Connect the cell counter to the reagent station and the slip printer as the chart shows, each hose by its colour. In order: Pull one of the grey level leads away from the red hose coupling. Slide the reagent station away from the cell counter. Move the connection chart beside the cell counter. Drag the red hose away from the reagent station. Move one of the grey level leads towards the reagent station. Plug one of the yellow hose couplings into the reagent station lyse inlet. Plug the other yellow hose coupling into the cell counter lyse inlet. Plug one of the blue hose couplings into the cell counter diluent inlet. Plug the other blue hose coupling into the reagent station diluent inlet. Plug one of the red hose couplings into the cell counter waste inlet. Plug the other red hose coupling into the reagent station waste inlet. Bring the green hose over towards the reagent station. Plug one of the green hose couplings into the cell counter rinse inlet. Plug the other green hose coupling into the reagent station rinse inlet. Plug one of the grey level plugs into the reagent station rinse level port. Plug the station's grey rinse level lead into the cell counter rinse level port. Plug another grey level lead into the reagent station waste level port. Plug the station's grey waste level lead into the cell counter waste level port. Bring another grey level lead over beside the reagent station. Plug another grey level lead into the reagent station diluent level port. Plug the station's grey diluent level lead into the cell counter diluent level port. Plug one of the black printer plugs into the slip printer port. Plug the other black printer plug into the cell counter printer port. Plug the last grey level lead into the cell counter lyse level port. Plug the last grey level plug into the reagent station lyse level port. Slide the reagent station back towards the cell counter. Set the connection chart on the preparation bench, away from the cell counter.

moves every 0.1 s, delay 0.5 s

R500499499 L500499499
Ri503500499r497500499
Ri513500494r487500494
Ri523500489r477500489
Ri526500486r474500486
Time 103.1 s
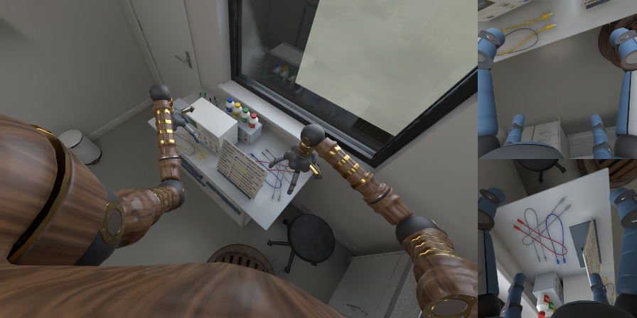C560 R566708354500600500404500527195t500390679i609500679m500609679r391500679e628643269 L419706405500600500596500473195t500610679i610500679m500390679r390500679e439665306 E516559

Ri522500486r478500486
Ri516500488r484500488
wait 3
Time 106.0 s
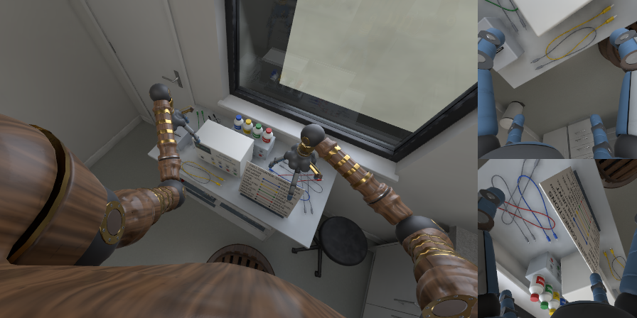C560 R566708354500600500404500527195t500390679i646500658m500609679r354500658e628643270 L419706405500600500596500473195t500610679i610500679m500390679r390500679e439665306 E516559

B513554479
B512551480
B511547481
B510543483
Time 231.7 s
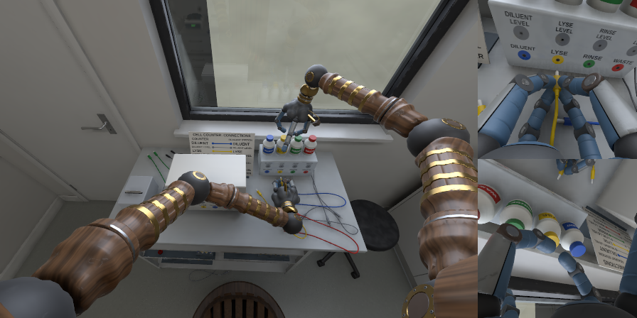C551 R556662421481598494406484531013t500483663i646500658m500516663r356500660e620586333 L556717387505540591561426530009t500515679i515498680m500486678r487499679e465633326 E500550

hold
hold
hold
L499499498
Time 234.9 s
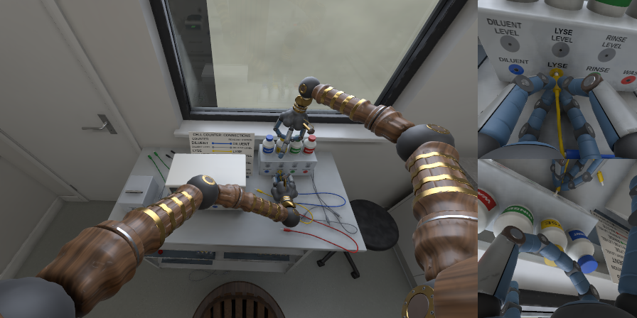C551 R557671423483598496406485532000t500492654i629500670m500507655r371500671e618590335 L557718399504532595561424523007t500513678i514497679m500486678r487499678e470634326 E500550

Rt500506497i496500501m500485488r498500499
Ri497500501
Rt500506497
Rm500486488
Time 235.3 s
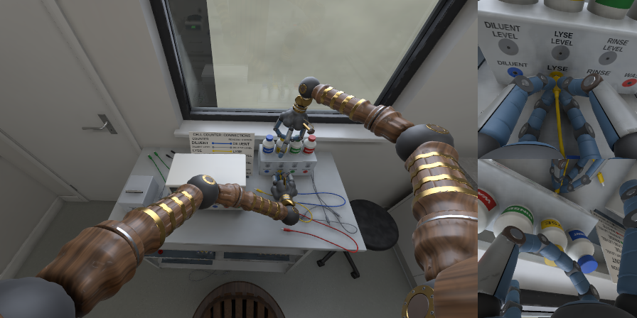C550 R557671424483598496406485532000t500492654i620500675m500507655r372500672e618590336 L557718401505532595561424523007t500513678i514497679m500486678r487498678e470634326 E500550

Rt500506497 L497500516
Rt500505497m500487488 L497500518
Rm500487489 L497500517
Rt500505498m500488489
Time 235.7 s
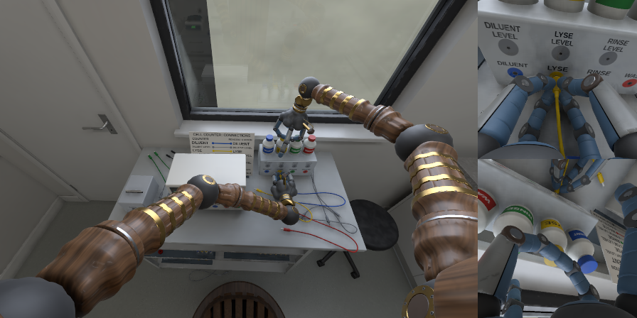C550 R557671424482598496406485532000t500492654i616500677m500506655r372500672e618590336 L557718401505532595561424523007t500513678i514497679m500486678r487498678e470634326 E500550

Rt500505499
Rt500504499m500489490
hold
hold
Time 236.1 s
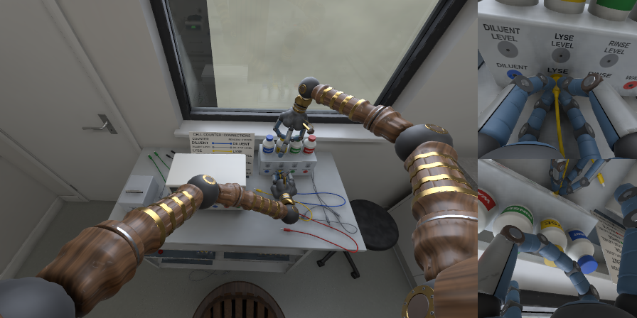C550 R557671423482598495406485532000t500491653i615500677m500506653r371500671e618590336 L557718402504532595561424523007t500512678i514496679m500486678r488498678e470634326 E500550

Rt500503499m500490491
hold
Rt500503500
Rm500491492
Rt500503501
hold
Rt500502501
Rm500492493
hold
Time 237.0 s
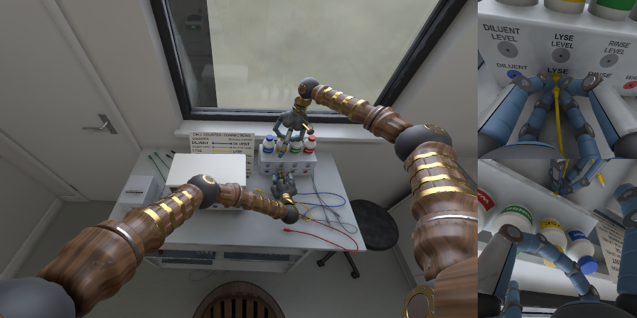C550 R557672423482598495406485532000t500491651i615500677m500506651r371500671e618590336 L557718401505532595561424523007t500512678i514496679m500486678r488498678e470634326 E500550

hold
Rt500501501 L497500512
L498500509
Rm500493493 L498500506
Rm500493494 L498500503
L498500499
L498500497
L499501497
L499501497
hold
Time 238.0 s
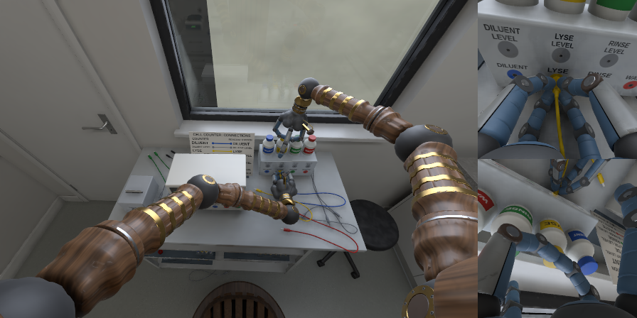C551 R557672423482598495406485532000t500490649i615500677m500506650r371500671e618590335 L557718401504532595561424523007t500513678i514497679m500486678r487498678e470634325 E500550

hold
hold
Li459503467m499538470r539501469
hold
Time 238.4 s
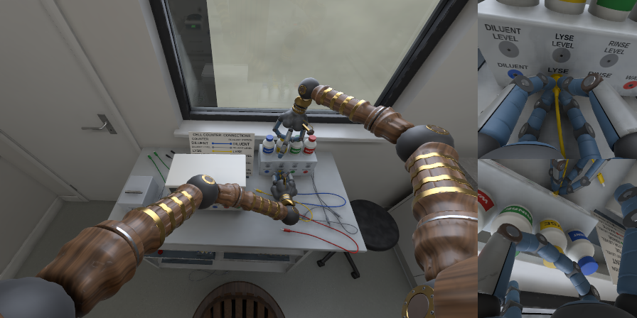C551 R556672422482598495406485532000t500490649i615500677m500506650r371500671e619590334 L557718400504531595561424522007t500513678i514497679m501486678r488499678e470634325 E500550

hold
hold
hold
hold
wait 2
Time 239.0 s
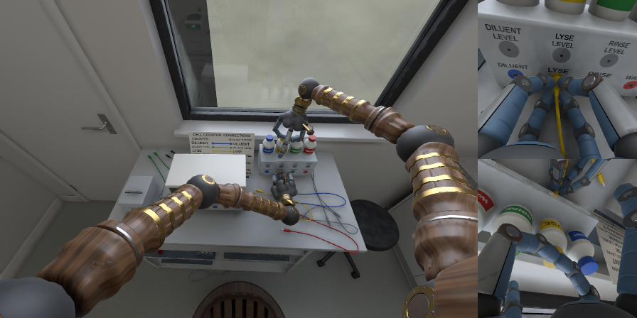C551 R556672422482598495406485532000t500490649i615500677m500506650r371500671e619590334 L557718400504531595561424522007t500513678i514497679m500486678r487499678e470634325 E500550

hold
hold
hold
hold
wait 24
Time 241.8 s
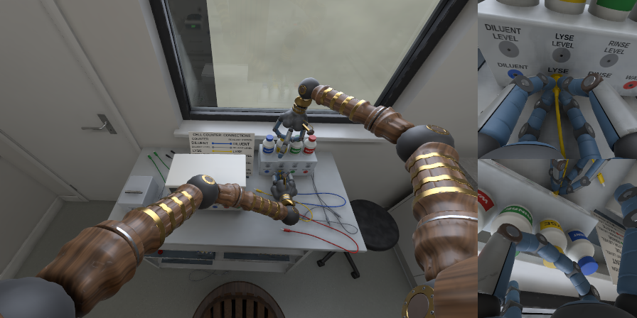C551 R556672422482598495406485532000t500490649i615500677m500506650r371500671e619590334 L557718400504531595561424522007t500513678i514497679m500486678r487499678e470634325 E500550

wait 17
R498500500t500497503m500499496 Lt500477484i465502475m500531477r533501476
R498492500t500481512i524500486m500523513r487500490 Lt500491495i486501492m500513493r514500492
R498482499t500479514 Lt500501500i501500500m500499500r499500500
R499471498t500484512i521500486m500518512 Lt500501500
R500466496t500497504i514500489m500506504r491500492e503483501 Lt500501499i501500499m500498499r498500499
R500466493501499499500t500504500m500499501e504480502 L499498497t500501499i501500499m500498499r499500499
R502468487501498499500t500505499i506500496m500498500 L499488494t500504499i505500499m500495499r495500499
R503473480500497499500t500504499m500497500 L499475490t500511500i512502499m500488500r488500500
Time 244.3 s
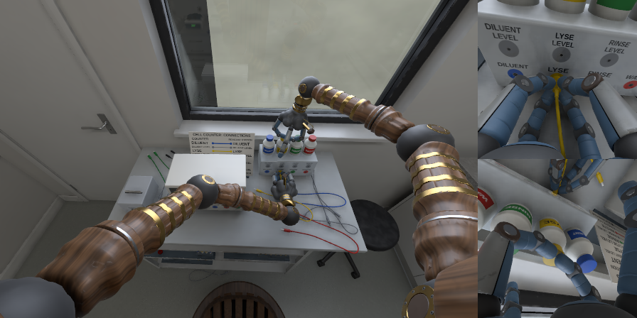C551 R556668421482598495407485532025t500476659i632500668m500520659r363500665e619589333 L557718398504532595561424523009t500514679i516497679m501485678r487499679e469634324 E500550

R505479473500497499500t500503500 L498461488t500516501i515502500m499482500r481501500
R506487468500497498500m500498500 L496453485t500518501i517502501m499478500r480501501e485480518
R507493466500497498500t500502500m500498500 L489450486m500487501r487501501
R508495466500497498500e519497484 L483450489t500506500m500495501
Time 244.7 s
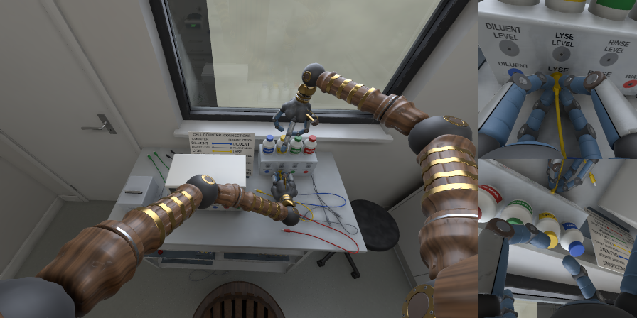C551 R557654419483598496406485530031t500474663i646500658m500525663r354500658e624581332 L557716397504532595561424523016t500517678i518497679m500481678r483499678e468633325 E500550

R508497466500497499500e520496482 L476452493m500501501
R507498466500497499500t500501500m500499500 L472453495
R507499465500497498500 L469454495
R507500465500497498500t500501500m500499500 L467456496m500501500
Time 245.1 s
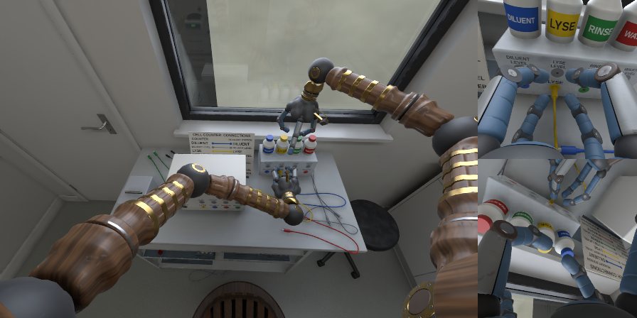C551 R560648406486599496404487526026t500477663i646500658m500523663r354500657e633579325 L555698392505532595561424523055t500536679i535499679m500461678r464500678e460626333 E500550

R507502465500497498500 L465457497
R507504466500496498500e514500483 L464458497
R507508467500496498500 L462460497
R507512468500497498500 L460462498
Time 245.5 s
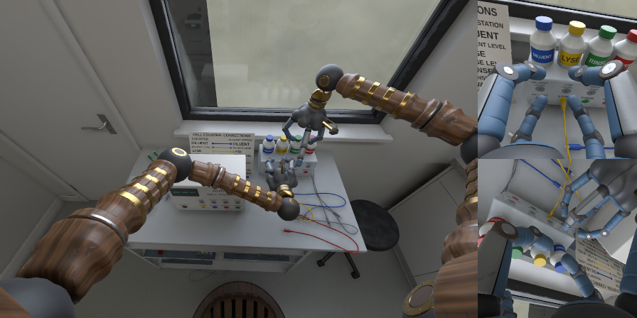C551 R564647392488599497403489522024t500478663i646500658m500522663r354500657e643577316 L544677389505532595561424523056t500537679i537499679m500462679r462500679e445616340 E500550

R506517471500497498500 L457465497498500501500
R505520474500497498500 L455468496495500502500
R504525478500497498500e505508490 L453471496493501503500
R503528481501497498500e503509492 L451474496491502503500
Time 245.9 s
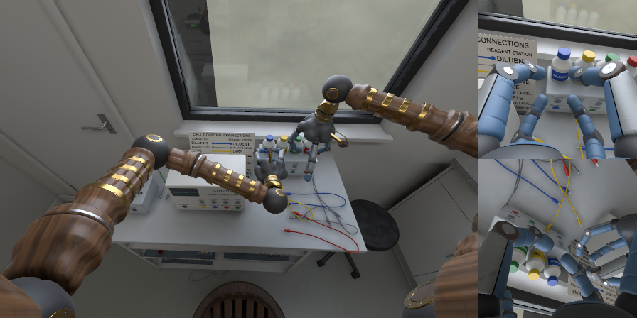C551 R568649377492600498402492516022t500479663i646500658m500521663r354500657e650577307 L529659388505532595561424523056t500537679i537499679m500462679r462500679e428606344 E500550

R502530485501496498500e500516494 L449478495489502504500
R501531488500497498500e499518496 L447482494488502504500
R502532490500498498500e497515499 L447486494487503504500
R501533491501497498500 L446489494486503504500
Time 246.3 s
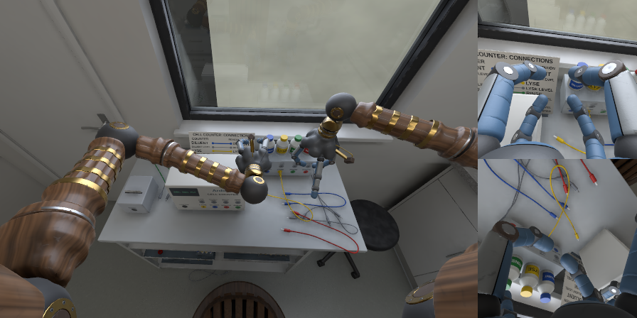C551 R571659366494600499401495512022t500479663i646500658m500521663r354500657e655582300 L510646386505539592564428527055t500537679i537499679m500462679r462500679e407595343 E500550

R501532491501497498500 L445492494486504504500
R501532491500498498500 L446495493486504504500
R500529493 L446497493487504503500
R500525495501499499500 L446499493487505503500
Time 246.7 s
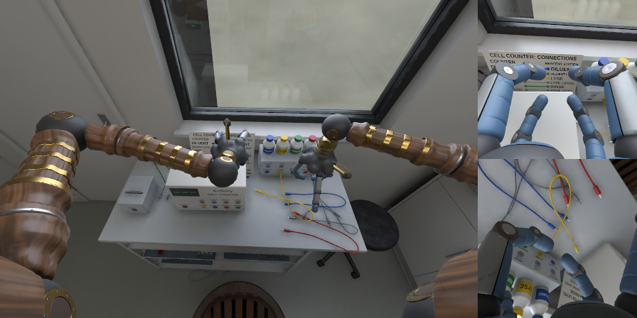C551 R573673361497600499400497507022t500479663i646500658m500521663r354500657e655588297 L488639384507554584569437536055t500537679i538499679m500462679r462500679e382581334 E500550

R500519496 L446500492487505503500e463465453
R500513498 L449501491488504502500
R500507499 L462508490489504502500
L478514490490504502500
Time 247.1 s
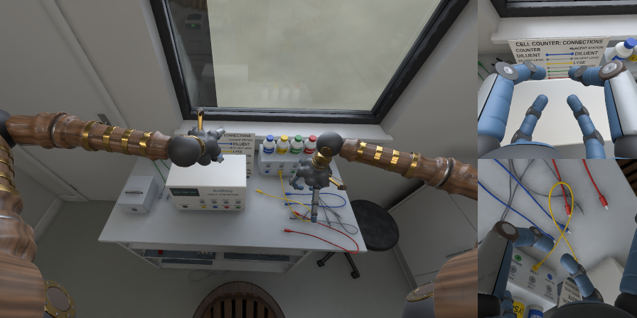C551 R574688358499600499400499504022t500479663i646500658m500521663r354500657e655596295 L465638381508570571575449543055t500537679i538499679m500462679r462500679e360564317 E500550

L499515492492503501500
L513511495495501501500
L512506498
L505502498
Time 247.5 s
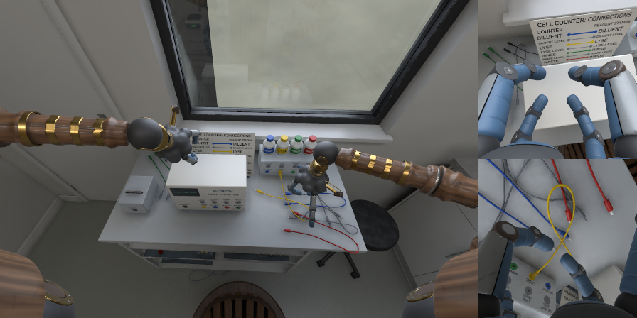C551 R574694358500600500400500503022t500479663i646500658m500521663r354500657e654599295 L445640377509582556580460545055t500537679i538499679m500462679r462500679e347551299 E500550

hold
L499499498500501500500
L499499499
hold
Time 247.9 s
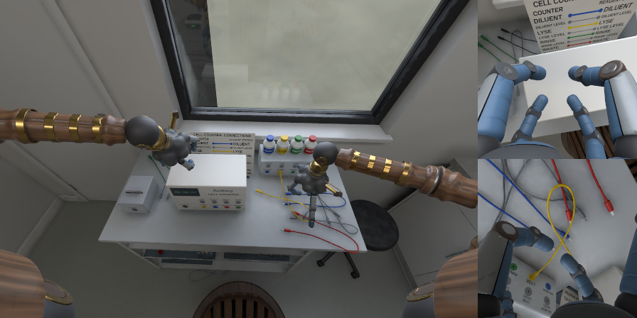C551 R574694358500600500400500503022t500479663i646500658m500521663r354500657e654599295 L447645374510586549581465546055t500537679i538499679m500462679r462500679e349550302 E500550

hold
hold
hold
R501500499 L501499498
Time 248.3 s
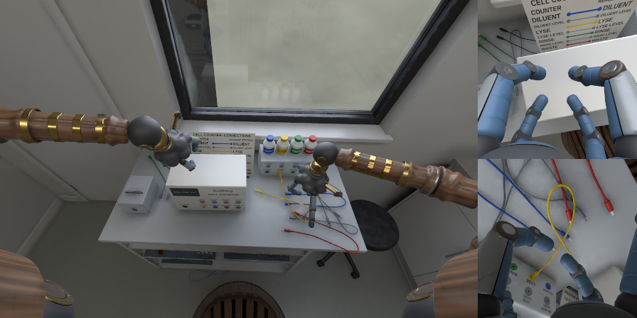C551 R574694358500600500400500503022t500479663i646500658m500521663r354500657e654599295 L447645374510587549582465546055t500537679i538499679m500462679r462500679e349550302 E500550

hold
hold
hold
R492502502500493500500t500499500m500501500
R485505505500486500500
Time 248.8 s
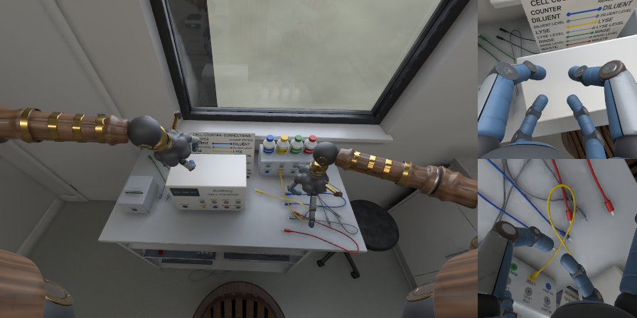C551 R574694358500600500400500503022t500479663i646500658m500521663r354500657e654599294 L447645374510587549582465546055t500537679i538499679m500462679r462500679e349550302 E500550

R484506506500484500500e488495522
R485505506500484500500e489495520
R486504505500483500500
R487504504500483500500
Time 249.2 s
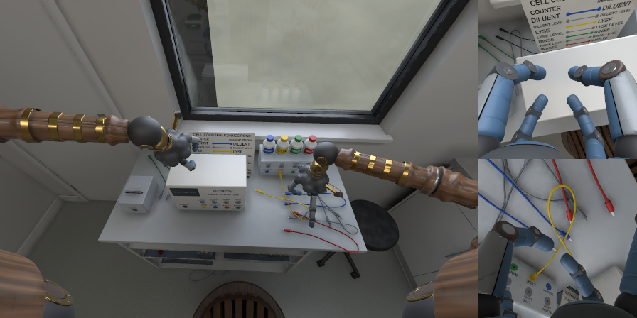C551 R573695358500600500400500499023t500479663i646500658m500521663r354500657e653599296 L447645374510587549582465546055t500537679i538499679m500462679r462500679e349550302 E500550

R488504505501483500500
R488504505501483500500
R488504504500483500500
R488504504500484500500
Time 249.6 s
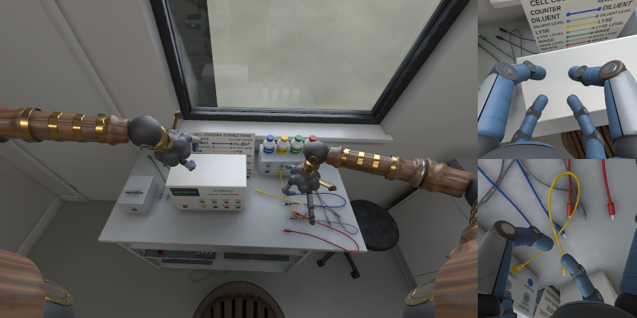C551 R567697361500600500403500474024t500478663i646500658m500522663r354500657e649597304 L447645374510587549582465546055t500537679i538499679m500462679r462500679e349550302 E500550

R488504505500484500500
R489504505500483500500
R488505504501483501500
R487505504501484501500e488497514
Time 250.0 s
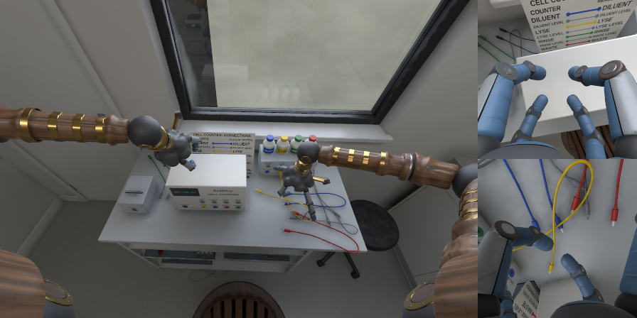C551 R561700363500600500414500449024t500478663i646500658m500522663r354500657e644596310 L447645374510587549582465546055t500537679i538499679m500462679r462500679e349550302 E500550

R486506505500483500500
R486507505500484500500
R489511504500487500500
R492513503500491500500
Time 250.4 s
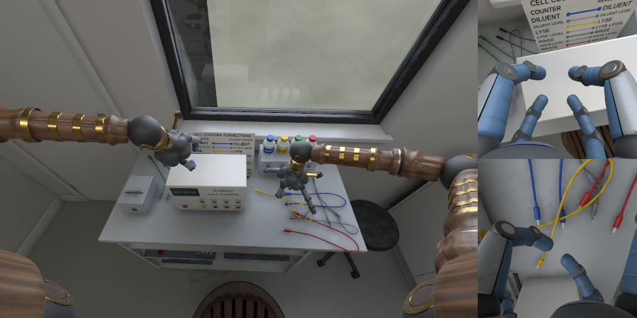C551 R556702366500600500430500429024t500478663i646500658m500522663r354500657e640596315 L447645374510587549582465546055t500537679i538499679m500462679r462500679e349550302 E500550

R497509501
R499502499501499500500
hold
hold
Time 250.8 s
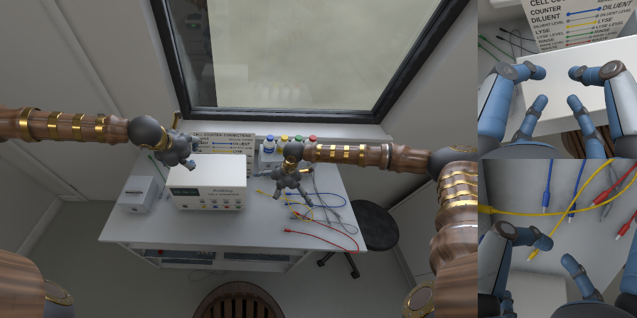C551 R550706368500600500448500414024t500478663i646500658m500522663r354500657e634595321 L448645374510587549582465546055t500537679i538499679m500462679r462500679e349550302 E500550

R499509500500501501500
R497521501500502501500
R496532501500503500500
R497537501500503500500
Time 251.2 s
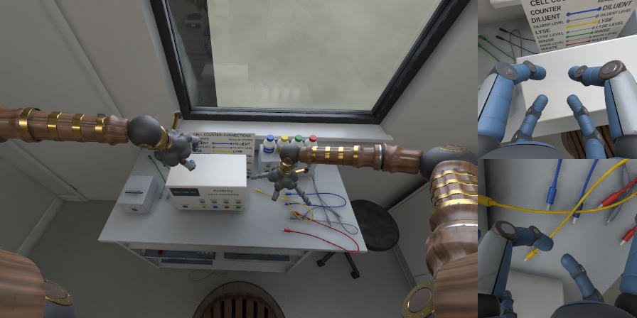C551 R549708369501600500452500412024t500478663i646500658m500522663r354500657e633596322 L447645374510587549582465546055t500537679i538499679m500462679r462500679e349550302 E500550

R499532500e489519500
R500522499e492512500
R500511498e495507500
Re498502501
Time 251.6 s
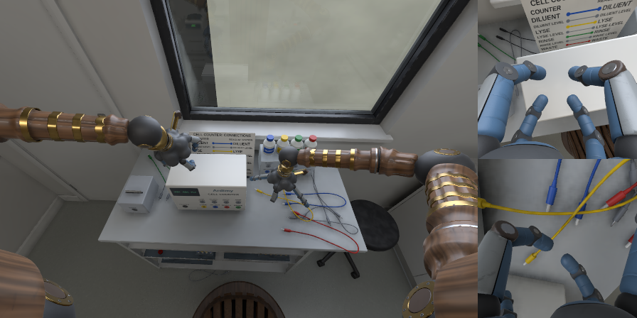C551 R548716369500600500449500414024t500478663i646500658m500522663r354500657e630602322 L447645374510587549582465546055t500537679i538499679m500462679r462500679e349550302 E500550

hold
hold
Rt500503500m500497500
Rt500505500m500495500
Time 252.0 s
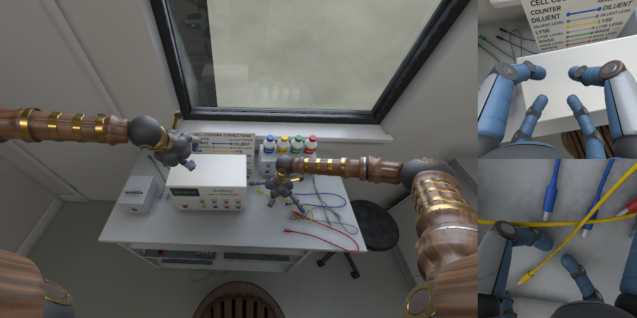C551 R548727369500600499448499415024t500478663i646500658m500522663r354500657e627609321 L447645374510587549582465546055t500537679i538499679m500462679r462500679e349550302 E500550

hold
Rt500505500m500495500
Rt500505500m500495500
Rt500505500m500495500
Rt500505500m500495500
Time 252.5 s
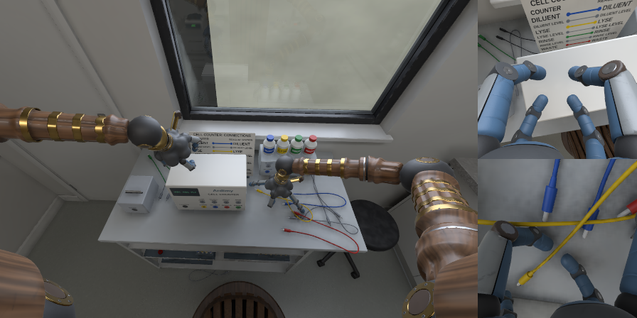C551 R548727370500600500448500415022t500479663i646500658m500521663r354500657e627608322 L447645374510587549582465546055t500537679i538499679m500462679r462500679e349550302 E500550

Rt500505500m500495500
Rt500505500m500495500
Rt500505500m500494500
Rt500506499m501493499
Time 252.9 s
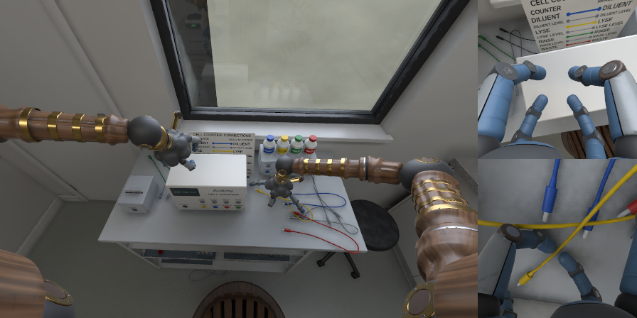C551 R548727370500600500448500415010t500486663i646500658m500515663r354500657e627608322 L447645374510587549582465546055t500537679i538499679m500462679r462500679e349550302 E500550

Rt500504497m501494496r501500501
Rt500508493i496500503m501488491r506500505
Rt500511491i493500506m501484487r507500506
Rt500512491i492500506m501483487r508500506
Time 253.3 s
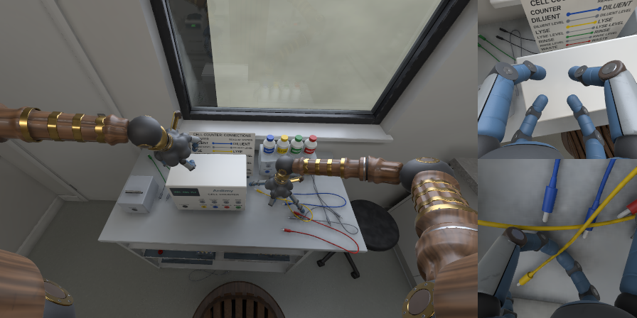C551 R548727370500600500448500415002t500490664i646500658m499512665r354500657e627608322 L447645374510587549582465546055t500537679i538499679m500462679r462500679e349550302 E500550

R500497499i492500506r508500506
R500494499i492500506r508500506
R501492500i492500505r508500505
R501490499i492500505r508500505
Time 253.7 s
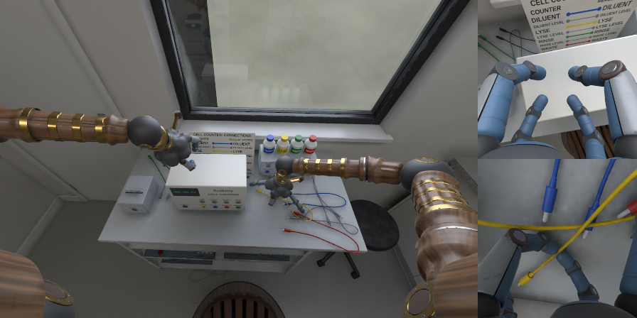C551 R548727370500600500448500415001t500491665i644500660m499511665r357500660e627608322 L447645374510587549582465546055t500537679i538499679m500462679r462500679e349550302 E500550

R501481498i492500505r508500505
R503471497i492500505r508500505
R505462496500501500500i491500505r509500505
R506456494i491500504r509500504e513474499
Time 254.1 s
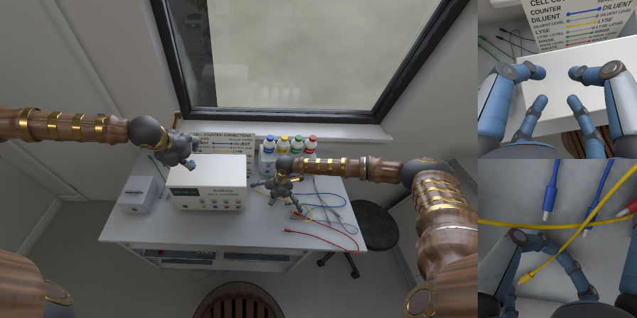C551 R547726370500600500448500415000t500491665i634500667m499511665r366500667e628607322 L447645374510587549582465546055t500537679i538499679m500462679r462500679e349550302 E500550

R507454488500499500500r508500504e515471497
R506456482500496500500i495500502e516473494
R506459476499494500500e516476492
R506462472499492500500e516475491
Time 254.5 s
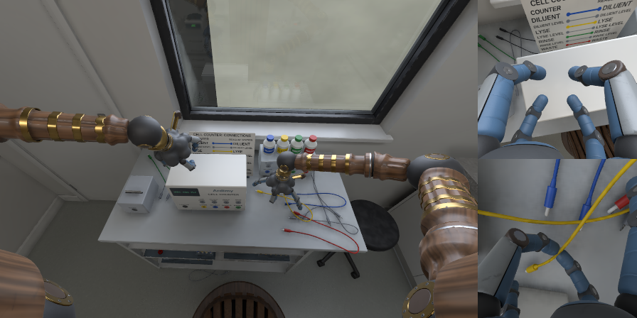C551 R548716369500600500448500415000t500491665i625500673m499511665r375500673e632601321 L448645374510587549582465546055t500537679i538499679m500462679r462500679e349550302 E500550

R506464469499491500500e515476490
R504466466499491500500e514475490
R500469463499491500500
R494473461499491500500
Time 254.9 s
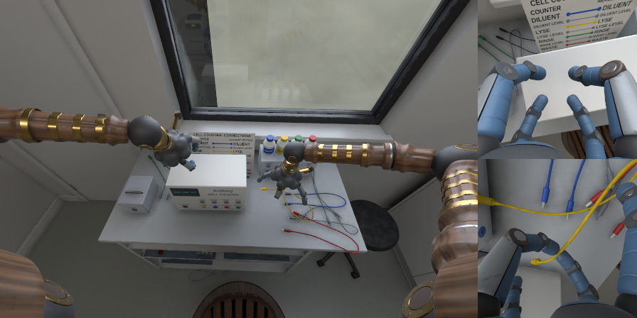C551 R551697363500600501450501413000t500491665i617500676m499511665r384500677e640589318 L447645374510587549582465546055t500537679i538499679m500462679r462500679e349550302 E500550

R485481461499491500500
R477488462499491500500
R470496465499491500500
R464503469499491500500
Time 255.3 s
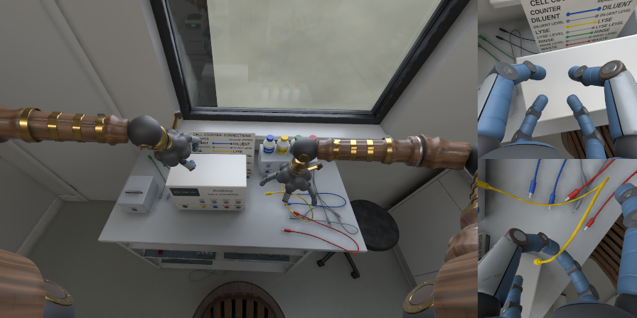C551 R553681350499600501462501407000t500491665i616500677m499511665r385500677e647578313 L447645374510587549582465546055t500537679i538499679m500462679r462500679e349550302 E500550

R461509474499491500500
R460514479499492500500
R459517483500494500500
R458519488500496500500
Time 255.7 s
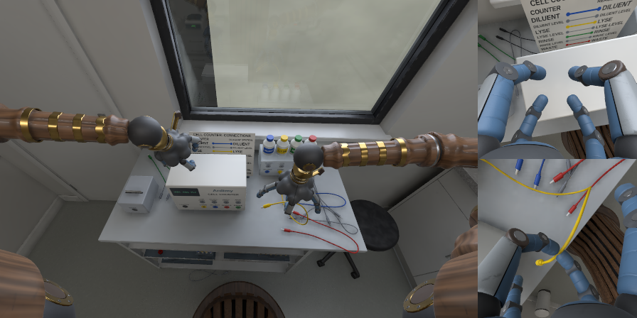C551 R546674334499600501475501403000t500491665i616500677m499511665r385500677e644577316 L447645374510587549582465546055t500537679i538499679m500462679r462500679e349550303 E500550

R458521492
R460522495
R461523498e458522516
R461524499
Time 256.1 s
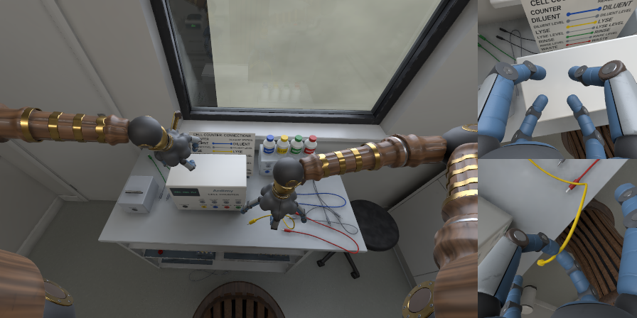C551 R529679323500600500488500401000t500491665i616500677m499511665r385500677e628586329 L447645374510587549582465546055t500537679i538499679m500462679r462500679e349550302 E500550

R461524500
R461525502501500501500
R462526503
R463526502
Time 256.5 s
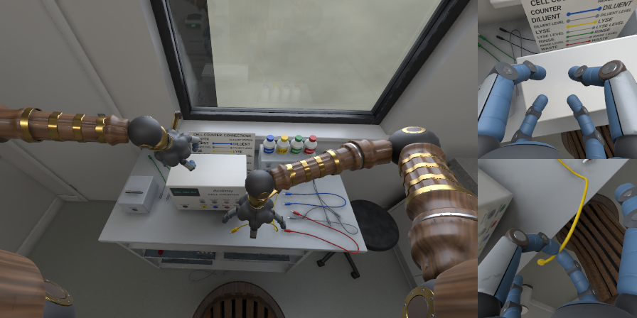C551 R511688320500600499490499401000t500491665i616500677m499511665r385500677e608597338 L448645374510587549582465546055t500537679i538499679m500462679r462500679e349550302 E500550

R464527503
R465529504501501501500
R468531505501502501500
R471532506501502501500
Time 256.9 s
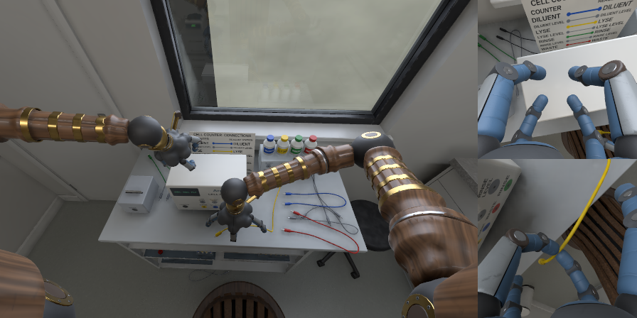C551 R493700321501600499490500401000t500491665i616500677m499511665r385500677e590607342 L448645374510587549582465546055t500537679i538499679m500462679r462500679e350550302 E500550

R476529506e474514495
R482522505501501501500e480510496
R490511502e490506497
Re499502499
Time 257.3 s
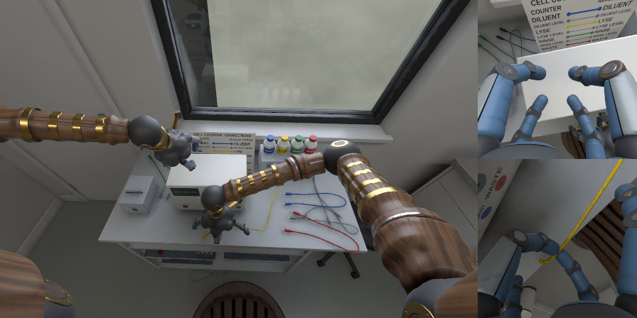C551 R477713322501600499489500401000t500491665i616500677m499511665r385500677e573616341 L448645374510587549582465546055t500537679i538499679m500462679r462500679e350550302 E500550

hold
hold
hold
hold
